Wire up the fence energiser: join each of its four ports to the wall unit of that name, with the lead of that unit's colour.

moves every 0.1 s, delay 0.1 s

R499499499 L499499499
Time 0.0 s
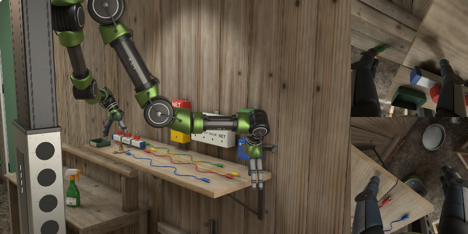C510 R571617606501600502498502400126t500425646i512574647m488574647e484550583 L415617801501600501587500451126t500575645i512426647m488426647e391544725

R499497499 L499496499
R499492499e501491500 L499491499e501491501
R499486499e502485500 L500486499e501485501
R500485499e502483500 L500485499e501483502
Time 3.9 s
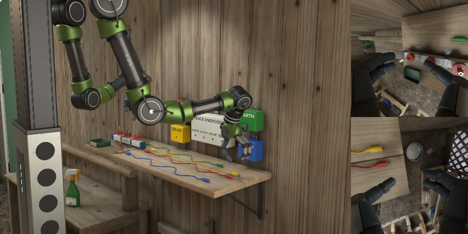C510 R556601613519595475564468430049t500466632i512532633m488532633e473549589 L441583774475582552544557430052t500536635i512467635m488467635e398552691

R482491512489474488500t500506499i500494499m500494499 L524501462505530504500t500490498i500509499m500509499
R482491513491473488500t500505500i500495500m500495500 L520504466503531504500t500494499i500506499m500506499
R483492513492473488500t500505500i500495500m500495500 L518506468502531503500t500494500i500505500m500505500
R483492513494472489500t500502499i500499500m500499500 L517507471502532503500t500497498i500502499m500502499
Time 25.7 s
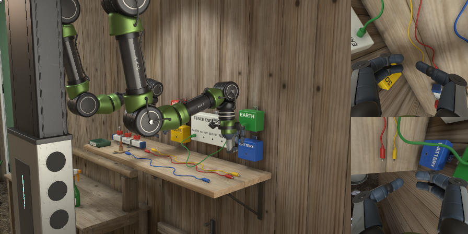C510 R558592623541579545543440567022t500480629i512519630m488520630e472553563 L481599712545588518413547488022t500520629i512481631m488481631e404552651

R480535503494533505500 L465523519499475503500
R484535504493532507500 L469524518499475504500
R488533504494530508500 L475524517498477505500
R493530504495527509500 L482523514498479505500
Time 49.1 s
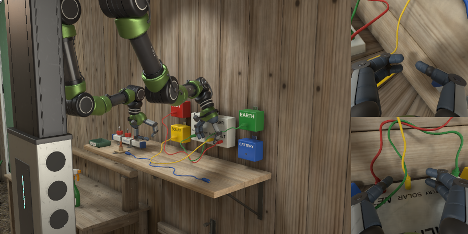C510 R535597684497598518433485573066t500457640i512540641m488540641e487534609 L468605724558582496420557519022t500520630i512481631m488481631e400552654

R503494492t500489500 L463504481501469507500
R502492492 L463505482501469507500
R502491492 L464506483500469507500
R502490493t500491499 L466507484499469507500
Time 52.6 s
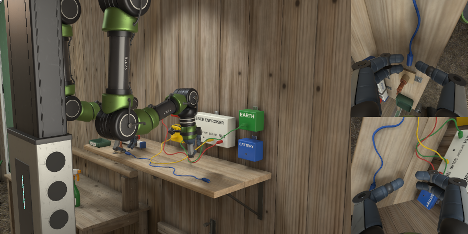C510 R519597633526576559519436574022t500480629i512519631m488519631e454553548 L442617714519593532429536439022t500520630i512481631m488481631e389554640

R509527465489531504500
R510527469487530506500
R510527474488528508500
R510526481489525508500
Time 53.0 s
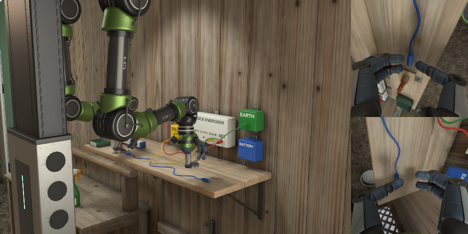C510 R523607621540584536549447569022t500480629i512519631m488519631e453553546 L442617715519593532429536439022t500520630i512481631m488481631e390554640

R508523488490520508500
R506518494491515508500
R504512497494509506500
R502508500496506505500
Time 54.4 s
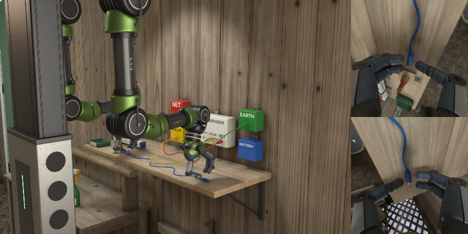C510 R526617616535593513573465559021t500481629i512519631m488518631e461554556 L442617715519593532429536439021t500519630i512481631m488482631e390554640

R502512501501498502500t500505497i500496498m500496498 L501513503498500499500t500496498i500503499m500504499
R501511500500499504500t500499501i500501501m500500501 L500510500496501501500t500500501i500501500m500501500
R500510499500499505500t500499501i500500501 L500508499495501501500
R500508499499499505500i500501501m500501501 L499508499495501502500
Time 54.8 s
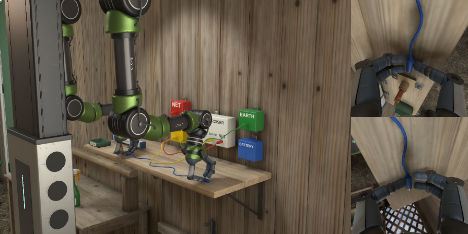C510 R527622617532593514572466560013t500485628i512515630m488515630e462554557 L443622716520593530430535438013t500515628i512485630m488485630e391554642

R499509499499499505500 L500510499495501501500t500503502m500499500
R500508500t500496504 L500509500t500505503
Rt500494505 Lt500507505
Lt500508506
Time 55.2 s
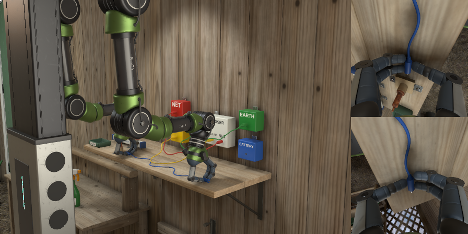C510 R527623617527595514573470561011t500487626i512516631m488516631e464554560 L442623716519595525428531437011t500512625i512485630m488484630e393554645

R501506501500500500500t500491507 L501506500t500510507
Rt500490508 Lt500511508
Rt500496506i500496500 Lt500504507i500504500
Rt500500505i500495500 Lt500501505
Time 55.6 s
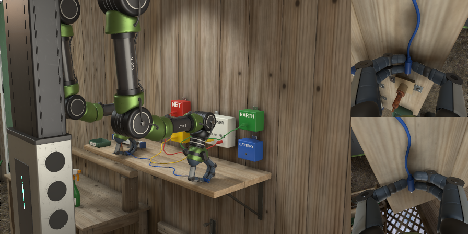C510 R527623617526595514573471561011t500488626i512516631m488516631e465554560 L442623716519595524428530437011t500512625i512485630m488484630e393554645

R501506501t500500504i500495500 Lt500500504i500505500
Rt500496503i500500499 Lt500501502i500503499m500504499
Rt500504498i500492496m500491496 Lt500494496i500510494m500511495
Rt500512492i500486491m500484492 Lt500487490i500516489m500517490
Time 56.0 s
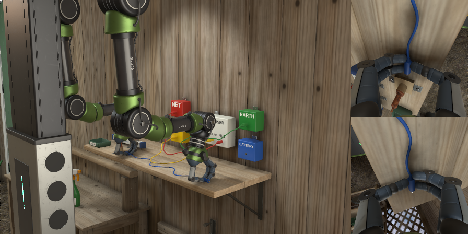C510 R526623617526595514573471561007t500490626i512513631m488517631e464554560 L442623715519595524428530437007t500509626i512487631m488484630e393554645

Rt500517488i500481489m500480489 Lt500484488i500518489m500519489
Lt500485490m500518490
Rt500515491i500483490m500482490 Lt500487493i500517491
hold
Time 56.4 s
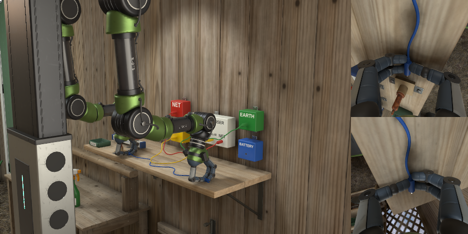C510 R527624617526595514573471561003t500493623i512512629m488515630e465554560 L443624716519595524428530437004t500507622i512488629m488485629e393554645

hold
R501495498501497499500 L501496498503502498500
R503487497502494497500 L502488496506505494500
R509479494504489496500 L508476492509510489500
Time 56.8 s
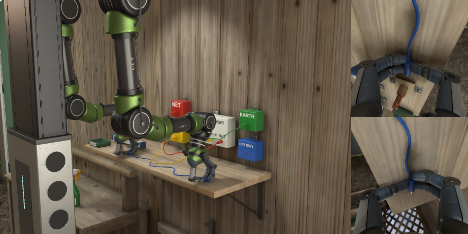C510 R527623617527595515572470562003t500493624i512512630m488514630e464554559 L443624716521595525428532438004t500508623i512488630m488486630e393554645

R515475490505484495500 L514466486510514486500
R523476486506480494500 L523460480511517484500t500485491i500517489m500518489
R530481484506478494500 L532459476511519483500
R536487484506477495500 L540461474509521484500
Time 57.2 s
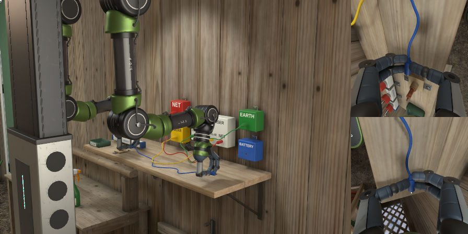C510 R533615614528592526557462573003t500493624i512512630m488515631e461554557 L449612711540586531426550455004t500508623i512488630m488486630e386554636

R540491485506476496500 L546463473507522485500
R540494488506476496500 L550465473505523487500
R537495491506475497500 L552467472504523489500
R532495497506475497500 L553471473502525493500
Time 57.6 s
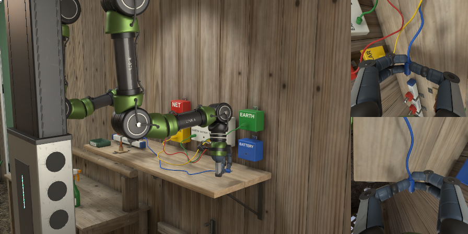C510 R546612609523588541532453582003t500493624i512512630m488514631e464554558 L466599702561575524427566480003t500507624i512488631m488486631e382553632

R527495503506475498500 L554475473501526497500
R520495510507475498500 L554482476500527502500
R515495518507475499500 L553489479501527507500
R508495525507475499500 L550498483502527512500
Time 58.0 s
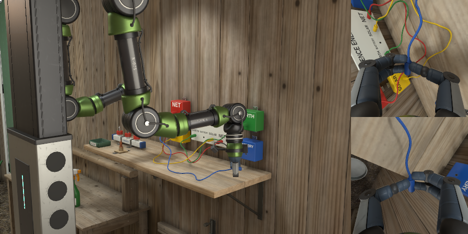C510 R555611610512585551509447585003t500493624i512512630m488514631e471553561 L482591693568573507427568500003t500507624i512488631m488486631e388554639

R503495531507475500500 L546505486504527516500
R498495536507475500500 L542511489505526518500
R496495539507475501500 L539514491507525519500
R496495539506476501500 L536515494509525519500
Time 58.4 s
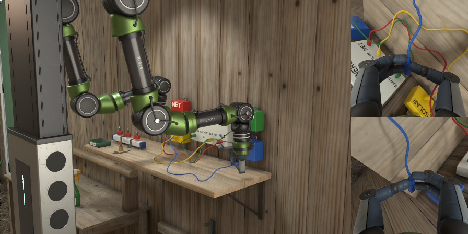C510 R557609622493579560481440577003t500493624i512512630m488514631e478552564 L501593687552585489421552531003t500507624i512488631m488486631e407552649

R498495538505476502500 L534514496511524518500
R500496533504477502500 L530512498512524516500
R503496528504478502500 L526509500511522513500
R504497521503482501500 L520506502510519510500
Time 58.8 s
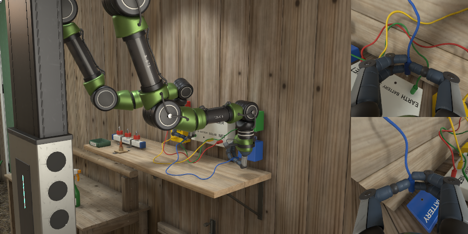C510 R556608634476576560464435567003t500493624i512512630m488514631e487549571 L511598686531594488424532556003t500507624i512488631m488486631e425546653

R505497515502486500500 L515503504508515508500
R503498510501490500500 L509501504506510505500
R502499506500493500500 L505500504503507502500
hold
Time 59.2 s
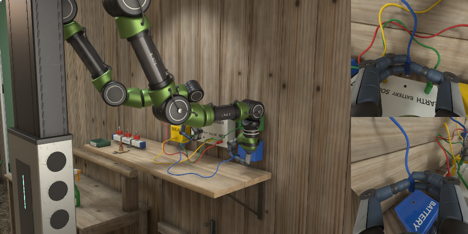C510 R558607641463574556452433556003t500493624i512512630m488514631e494546576 L518600687518598494435517574003t500507624i512488631m488486631e435541654

R500499501 L500499501501502500500
hold
hold
hold
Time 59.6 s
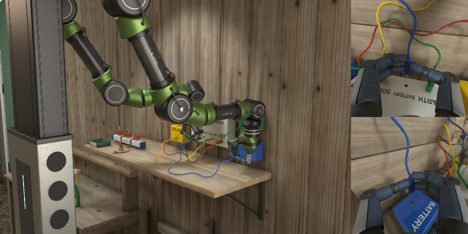C510 R558607641462574555451433555003t500493624i512512630m488514631e496545577 L518600687517598494437516576003t500507624i512488631m488486631e436541654

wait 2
R498499500
L498500501
hold
R498499500
hold
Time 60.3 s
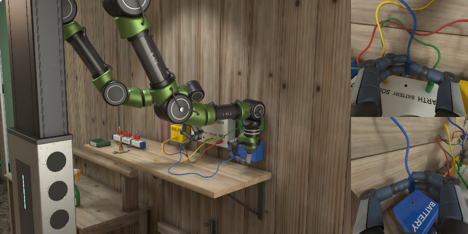C510 R558607641462574555451433556003t500493624i512512630m488514631e496545577 L518600688518598494437516576003t500507624i512488631m488486631e436541654

hold
R501499502 L502499502
R504499505 L505499505499500500500
R509499509 L510499508
R512499511 L511499511
R513499512 L512499512
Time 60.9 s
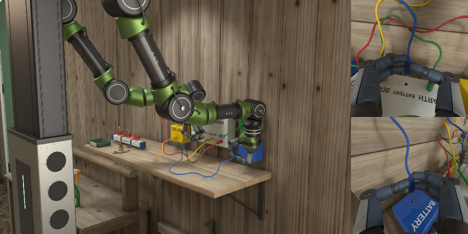C510 R560607642462574555451433556003t500493624i512512630m488514631e498544578 L520600689517598494437516576003t500507624i512488631m488486631e438539655

R511499511 L511499511
R510499510 L510499510
R509499509 L509498509
R509499509 L510498509
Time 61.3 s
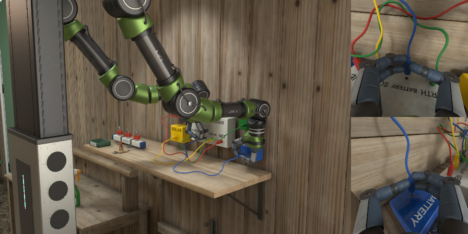C510 R564607646461574555451433556003t500493624i512512630m488514631e503541581 L524601693517598493437516576003t500507624i512488631m488486631e443536657

R510499510 L510499510
R511498511 L512498512
R513498512 L513498513
R511499511 L513498513
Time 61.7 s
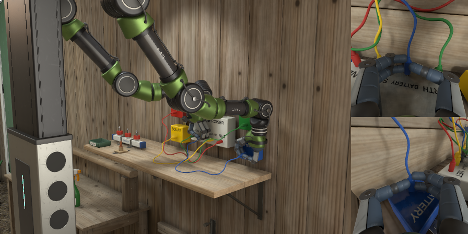C510 R567607649461574555451433555003t500493624i512512630m488514631e507537584 L527601695517598493437516576003t500507624i512488631m488486631e447532659

hold
hold
R508499509500501499500
hold
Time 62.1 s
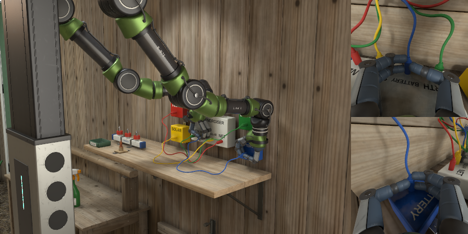C510 R567607649461574555451433556003t500493624i512512630m488514631e509535586 L527600695517598493437516576004t500507624i512488631m488486631e449530660

hold
hold
R503499505 L503500504
R498499500 L498500500
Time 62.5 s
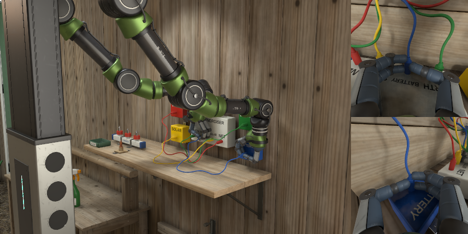C510 R567607649462574555451433556003t500492624i512511630m488514631e509536585 L527600695517598493437516576004t500507624i512488631m488486631e449530660

R497499499t500515489i500482489m500481488 L497500499
R497499500
hold
hold
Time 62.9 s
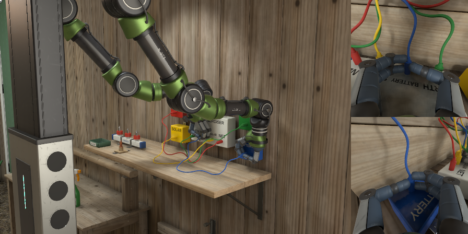C510 R567607649462574555451433556003t500493624i512511630m488514631e507538584 L527600695517598493437516576003t500507624i512488630m488486631e447533659

hold
R500499502t500512493i500485492m500484491 L500499502t500488493i500515491m500516491
R501497501t500497502i500500499m500498498 L500497502t500503503i500501499m500503499
R499492493t500478509i500517504m500515503 L495491498500500499500t500522509i500483504m500486503
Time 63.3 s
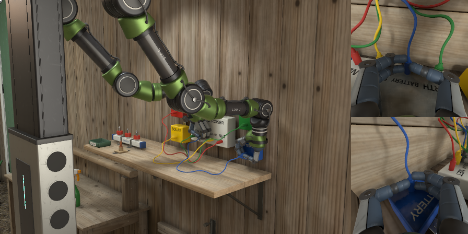C510 R567607649462574555451433556004t500492624i512512631m488515631e506538584 L527600695517598493437516576004t500508624i512488631m488485631e447533659

R497484482t500472510i500523505m500521504 L488483491500499498500t500528510i500477505m500479504
R493475467500501499500t500474507i500522504m500520504 L480474479501498495500t500526507i500477504m500479503
R490467455501503499500t500487503i500512502m500511502 L474468468501496491500t500513502i500488501m500489501
R487461447502504498500t500496500i500505500m500504500 L469466459502494486500t500504500m500496500
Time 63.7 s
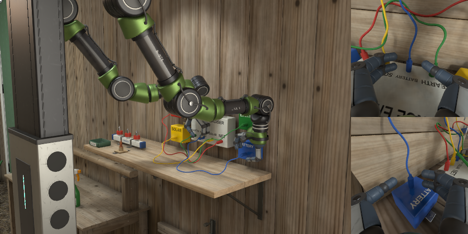C510 R567602642463574556451434556052t500465634i512533635m488534635e503541580 L524594692521598494436518575052t500535634i512466636m488466635e442537657

R484458442502505498500i500501500 L464468456501492482500
R481457442502506498500 L457471461502490480500
R476457444502507498500 L451473471502489480500
R470460453503509497500 L448476481502489482500
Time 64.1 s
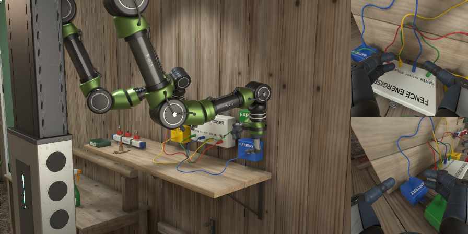C510 R562587622469574560453434558055t500463634i512535635m488536635e492548569 L512583678541591500434530569056t500537634i512464635m488464635e422548648

R464465463503510497500 L449478488502491484500
R463473477503510497500 L456483493501492487500
R466480487503508497500 L464486496501494490500
R474488495502506498500 L475491498501496493500
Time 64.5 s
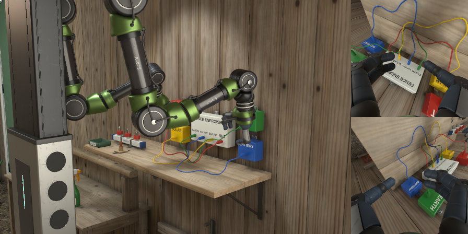C510 R550576610480573565457434561055t500463634i512535635m488536635e478552562 L496576674557582507434541562056t500537634i512464635m488464635e398554642

R482493499501504499500 L484494499501497496500
R490497501 L491497500
L495499500500499499500
R498499500
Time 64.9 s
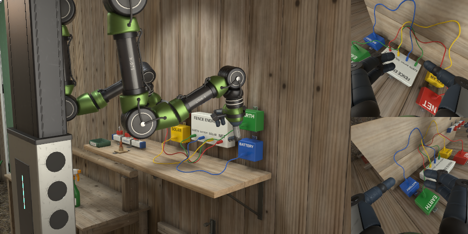C510 R544574610485573567459434562055t500463634i512535635m488536635e470554559 L490574674561579510434544560056t500537634i512464635m488464635e390554641

hold
hold
L499499499
hold
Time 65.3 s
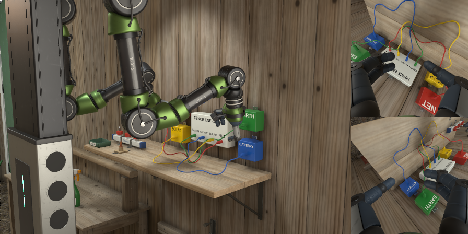C510 R544573610484572567459433562055t500463634i512535635m488536635e469554559 L490574674561578510434544560056t500537634i512464635m488464635e389554640

hold
hold
hold
hold
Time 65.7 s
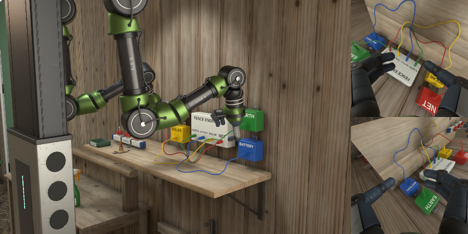C510 R544573610484572567459433562055t500463634i512535635m488536635e469554559 L490574674561578510434544560056t500537634i512464635m488464635e389554640

hold
hold
hold
hold
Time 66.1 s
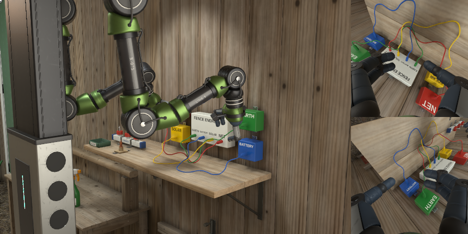C510 R544573610484572567459433562055t500463634i512535635m488536635e469554559 L490574674561578510434544560056t500537634i512464635m488464635e389554640

done
